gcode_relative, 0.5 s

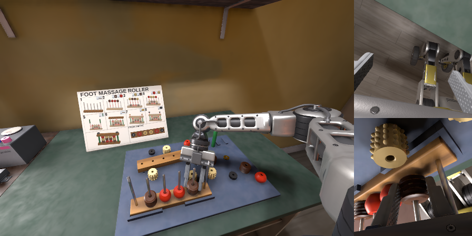R 324 -217 796, -42 42 -81, -71 -71 0, 37. L 289 281 1016, 0 0 -100, 0 -100 0, 110. Base. Camera 119 -43 1213, 76 -41 -51, -48 -88 0

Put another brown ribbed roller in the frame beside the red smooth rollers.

T1 G91 G1 X0.2 Y0.8 Z-6.1 A-0.2 B-0.4 C0.1 S46.9
